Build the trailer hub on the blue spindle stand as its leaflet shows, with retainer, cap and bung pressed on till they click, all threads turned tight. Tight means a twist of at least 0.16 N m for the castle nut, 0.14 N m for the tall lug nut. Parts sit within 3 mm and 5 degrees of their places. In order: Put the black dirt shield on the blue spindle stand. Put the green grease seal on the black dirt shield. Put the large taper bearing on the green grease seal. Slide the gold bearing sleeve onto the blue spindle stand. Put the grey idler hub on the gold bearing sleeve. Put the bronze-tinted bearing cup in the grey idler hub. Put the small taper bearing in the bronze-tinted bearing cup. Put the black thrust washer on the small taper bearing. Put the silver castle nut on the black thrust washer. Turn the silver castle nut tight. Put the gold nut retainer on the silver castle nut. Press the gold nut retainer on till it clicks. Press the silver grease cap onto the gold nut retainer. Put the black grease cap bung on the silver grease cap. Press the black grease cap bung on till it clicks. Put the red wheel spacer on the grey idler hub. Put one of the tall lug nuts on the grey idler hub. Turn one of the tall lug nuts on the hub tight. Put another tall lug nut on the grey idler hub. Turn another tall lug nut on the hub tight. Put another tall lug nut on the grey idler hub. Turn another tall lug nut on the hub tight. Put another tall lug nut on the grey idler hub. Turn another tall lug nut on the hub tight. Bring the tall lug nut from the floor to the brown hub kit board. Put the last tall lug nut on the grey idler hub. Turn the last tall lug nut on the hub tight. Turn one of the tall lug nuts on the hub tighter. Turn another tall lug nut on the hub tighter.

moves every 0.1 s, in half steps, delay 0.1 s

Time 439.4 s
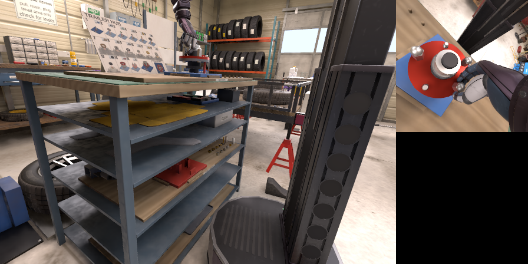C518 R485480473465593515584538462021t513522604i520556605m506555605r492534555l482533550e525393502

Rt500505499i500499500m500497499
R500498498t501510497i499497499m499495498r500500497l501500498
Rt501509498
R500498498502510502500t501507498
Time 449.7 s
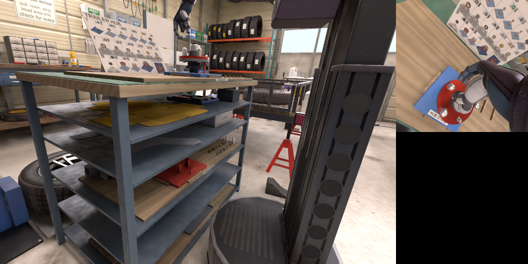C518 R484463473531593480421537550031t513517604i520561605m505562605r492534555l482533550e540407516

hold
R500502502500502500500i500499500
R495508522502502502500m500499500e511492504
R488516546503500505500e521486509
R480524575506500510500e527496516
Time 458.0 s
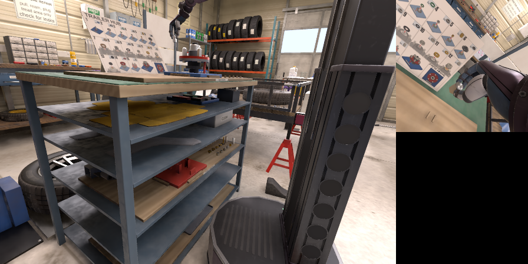C518 R464454548500600500416500554012t513526604i520552606m505548605r492536547l482535542e548390523

R501450496e500452500
R500450498t502512497e500452500
R501452496e500452500
R503460497e498456500
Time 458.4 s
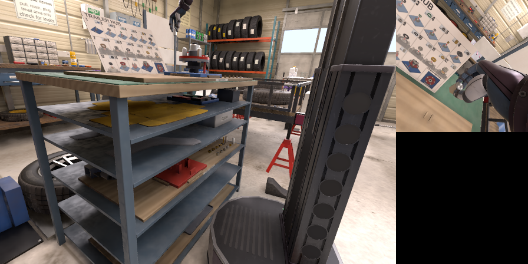C518 R464445548500600500416500554012t513526604i520552606m505548605r492536547l482535542e548381523

R503474497e500470500
hold
hold
R500494498
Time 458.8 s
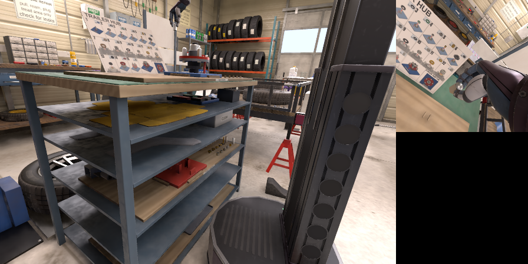C518 R465440548500600500416500554012t512526605i519552606m505548605r492536547l482535542e547375523

hold
hold
hold
R506484489500492500500
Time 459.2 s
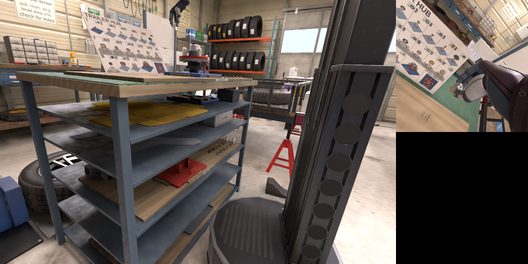C518 R464439548500600500416500554012t512526605i519552606m505548605r492536547l482535542e547375523

R512472484500482500500
R518476475500470502500
R521492470500464502500
R521506468500458500500
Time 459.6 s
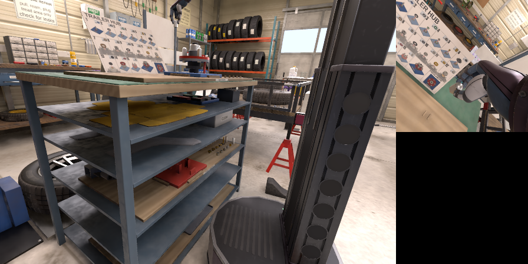C518 R466436546500600500409500542012t512526605i519552606m505548605r492536547l482535542e551373524

R521512468500458500500t502513496i498488496
R523514468500458500500t502512497
R522512466500458500500i499489496
R524512466500458500500t503513496i499488496
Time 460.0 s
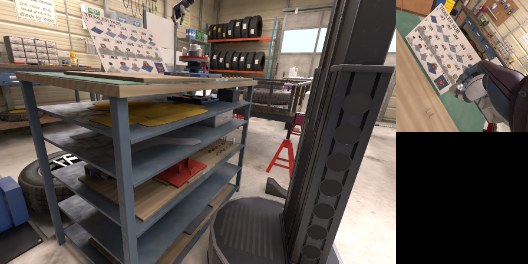C518 R470439540499600501401499516012t512526605i519551606m505548605r492536547l482535542e556376526

R522512466500456500500t503512496i499489496
R523514468500456500500i498489496
R521514468500456500500e510512502
R523514468500458500500
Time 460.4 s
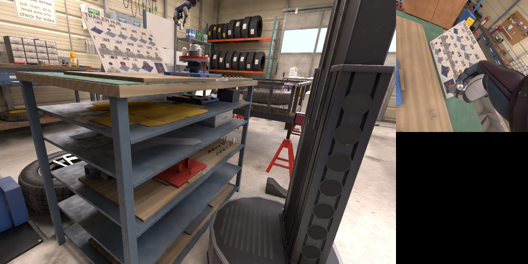C518 R474441534499600501401499488011t512526604i521551606m505548605r492536547l482535542e560379527

R524514466500458500500
R524514466500458500500
R521514468498458500500
R521514468498456500500
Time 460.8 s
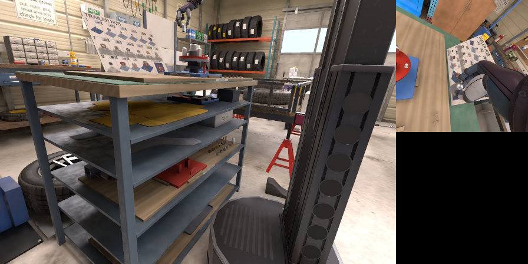C518 R478445529499600500408499461011t512526604i521551606m505548605r492536547l482535542e561381528

R521512468500456500500t504512497m501499500
R521514468500458500500
R521514468500458498500
R522514466500458498500
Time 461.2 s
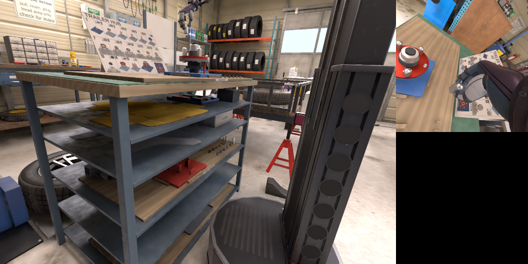C518 R482447523499600500422499437012t512526604i521551606m506549605r492536547l482535542e561384527

R524514466500458500500
R524514466500458500500e491506496
R523514468500456500500e485504495
R521512468500456500500
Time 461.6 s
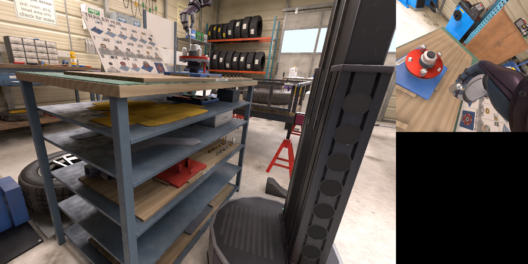C518 R486450517499600500443500418012t512526604i521551606m506549605r492536547l482535542e559387527

R521512468500458500500
R521514468500458500500
R521514468500458500500
R521514468500458498500
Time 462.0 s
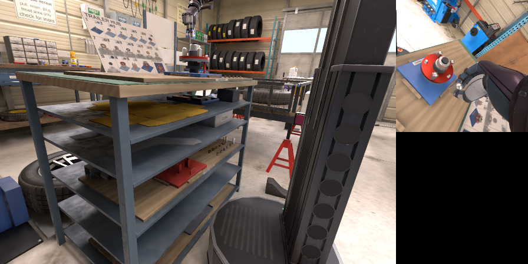C518 R490453512499600500468499405012t512526604i521551606m506549605r492536547l482535542e557388525

R521514468500458498500t505512496
R521512468500458500500
R523514468500458500500
R523514468500458500500e483502492
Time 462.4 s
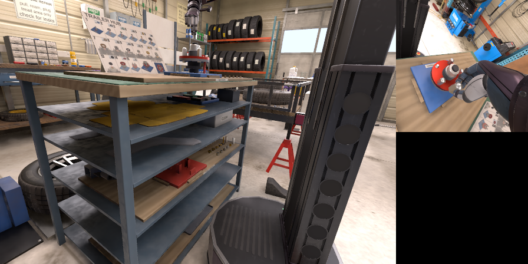C518 R494456506499600499495499400012t514525604i521551606m506548605r492536547l482535542e554390524

R523514468500458500500e481498492
R521512468502456500500e479492491
R522512466502456500500e477492491
R522514466500458500500e475486491
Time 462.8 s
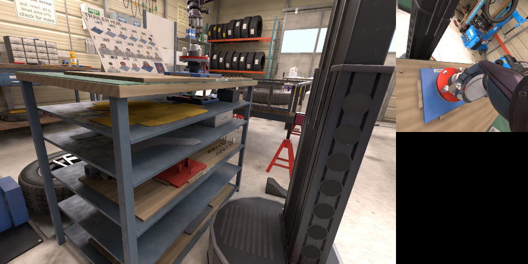C518 R498459500499600500523500403012t514525604i521551606m506548605r492536547l482535542e551390522

R521514468500458500500t502512497e472486490
R521514468500458498500e472486488
R521512468500458498500t503513496e472488486
R521512468500458500500t503512497e472486486
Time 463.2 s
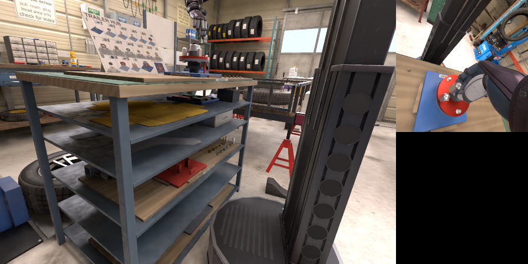C518 R501462495500600500549500413012t513525604i521551606m506548605r492536547l482535542e546388520

R521514468500458500500e469486483
R523514468500458500500e469484483
R523514468500458500500
R523514468502458500500t503513496
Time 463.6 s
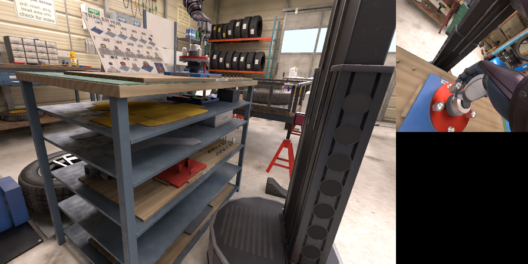C518 R505465489500600499571500430012t513525605i521551606m506548605r492536547l482535542e540385517

R521518468502458500500t503512496
R518526471500464500500
R515534479500472500500t503512497
R509526486500484500500
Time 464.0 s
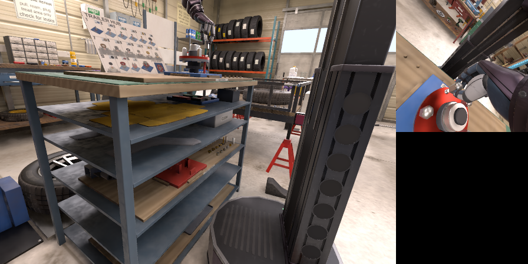C518 R509469484500600500587500450012t513525604i521551606m506548605r492536547l482535542e536386514

hold
hold
hold
R500500498
R500504498502500498500
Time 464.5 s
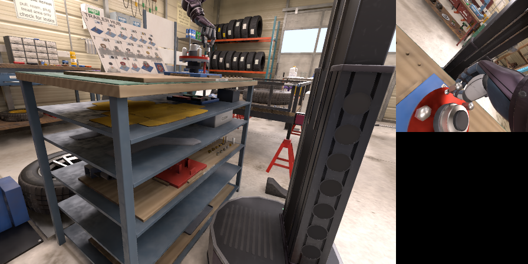C518 R510472483499600500589500454012t513525605i521551606m506548605r492536547l482535542e534388513

R500512498
R500520498
R500524498
R500524498
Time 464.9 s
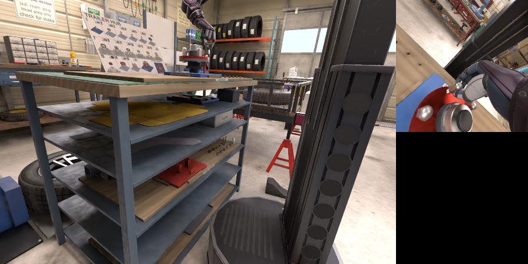C518 R509475483500600500589500454012t513525605i521551606m506548605r492536547l482535542e534390512

hold
R503506497
Rt503513496m500499499
Rt504515495i497488495m500498498
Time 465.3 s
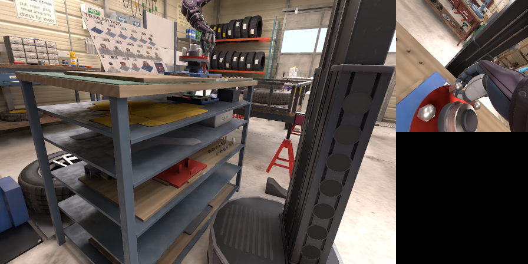C518 R509477483500600501589500454012t513525605i521551606m506548605r492536547l482535542e533392511

Rt504517495i497487495
R500500498500520500500t504517494m499498499e509498508
R500500498500552500500
R500500500500582500500e542500534
R500500500500594500500
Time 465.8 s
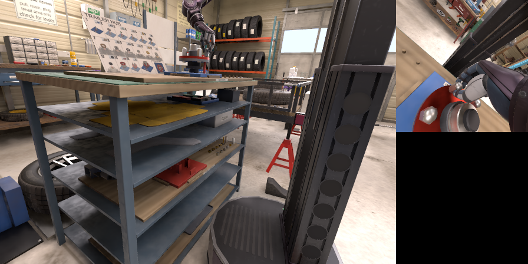C518 R509477483500600501582500443011t513526604i520551605m505548604r492536547l482535542e535392512

R500500498500598500500t502509498i498493498m500499500
R500500498500598502500t501500500i500499500m501500500e563498540
R500500498500580502500t501498500i500502500m500502500
R500500498500546502500t501496500i500504500m500505500
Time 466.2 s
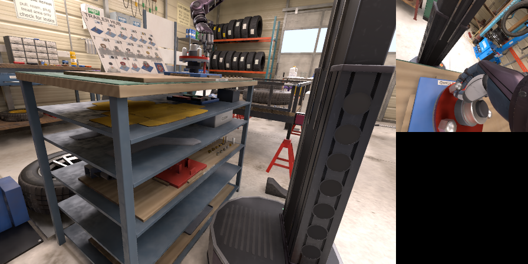C518 R509477483500600501535501406012t512525605i520551606m505548604r492536547l482535542e546391520

R500500498498516500500t501491499i500510499m500512500r500500501l500500501
Rt501491500m500511501r500497503l501497503
Rt500496500r500498505l500499503
R500498498504494501500i499502500r500499503l500499505
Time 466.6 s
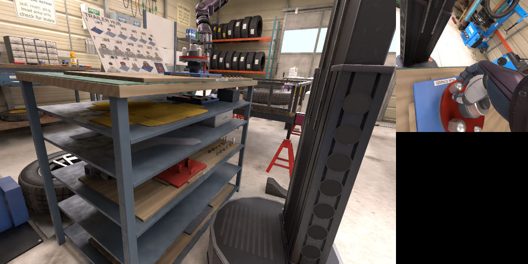C518 R509477483500600500515500401030t513517604i520560605m505558604r492535548l482534544e550391522

R505500495515464505500t500502500r500500502l500499504
R508500493527432510500r500500502e453478480
R508502491533410517500i500499500l501500502e450476477
R506504493532406521500r500500502e460484479
